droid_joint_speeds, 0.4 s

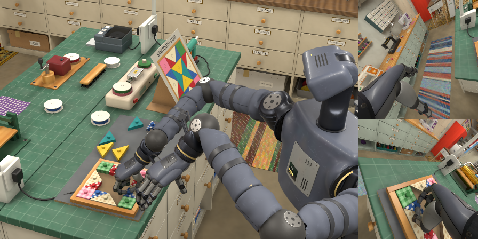R joints 55 70 -68 109 46 -59 54, 543 -351 887, 0 0 -100, 99 -11 0, 2, tips 18 34 106, 19 58 108, 6 45 63, -10 42 56, -22 41 51. L joints 105 17 -78 97 70 -98 76, 536 -7 1171, 0 0 -100, -100 0 0, 96, tips 15 12 123, 21 -106 124, 4 -106 125, -13 -107 122, -28 -104 102. Torso joints 693. Camera 851 926 2064, -30 -78 -56, -94 35 1

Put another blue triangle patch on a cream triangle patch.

[-0.01, -0.01, 0.00, -0.01, -0.01, 0.01, 0.01, 1.00, 0.000, -0.006, 0.002, -0.003, 0.005, 0.003, 0.000, 0.000, 0.000, 0.000, 0.000, 0.000, -0.002, 0.004, -0.002, 0.00, 0.00, 0.00, 0.00, 0.00, 0.00, 0.00, 0.00, 0.000, 0.000, 0.000, 0.000, 0.000, 0.000, 0.000, 0.000, 0.000, 0.000, 0.000, 0.000, 0.000, 0.000, 0.000, 0.000]
